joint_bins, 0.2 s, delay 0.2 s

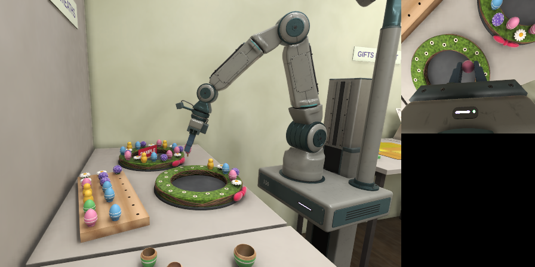R joints -4 12 -31 125 13 27 -10, 466 -188 128, 28 -14 -95, -46 -89 -1, 27. Torso joints 466. Base. Camera 753 641 358, -37 -91 -19, -93 37 3

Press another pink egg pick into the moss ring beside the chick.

143 130 133 140 146 115 101 35 128 128 128 128
